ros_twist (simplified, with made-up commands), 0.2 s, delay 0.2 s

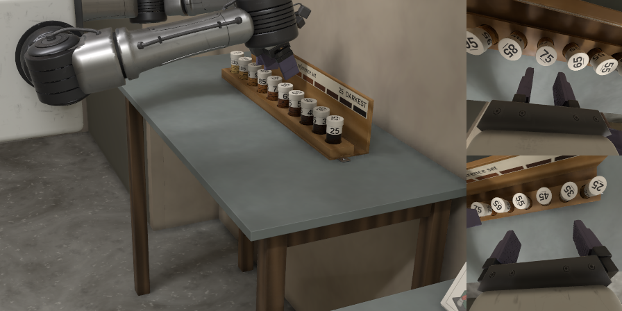R 587 22 1001, 44 0 -90, 1 -100 0, 94. L 640 206 949, 1 0 -100, 1 -100 0, 37. Base. Camera -158 -1482 1518, 35 84 -41, 92 -38 1

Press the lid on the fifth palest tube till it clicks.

right_twist: {linear: {x: 0.000, y: 0.000, z: 0.000}, angular: {x: 0.00, y: 0.00, z: 0.00}}
right_gripper: {position: 0.094}
left_twist: {linear: {x: -0.085, y: -0.001, z: 0.083}, angular: {x: 0.00, y: 0.01, z: 0.00}}
left_gripper: {position: 0.090}
cmd_vel: {linear: {x: 0.000, y: 0.000}, angular: {z: 0.00}}
